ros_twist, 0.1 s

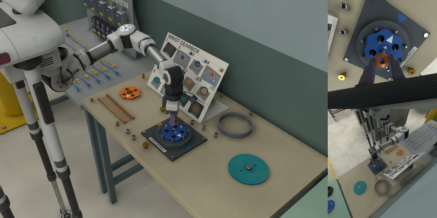R 555 -386 97, 0 0 -100, -73 -68 0, 30. Base. Camera -139 -1209 998, 49 62 -62, 78 -63 -2

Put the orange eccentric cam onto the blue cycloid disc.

twist: {linear: {x: -0.001, y: -0.004, z: -0.009}, angular: {x: 0.03, y: -0.03, z: -2.03}}
gripper: {position: 0.000}
cmd_vel: {linear: {x: 0.000, y: 0.000}, angular: {z: 0.00}}
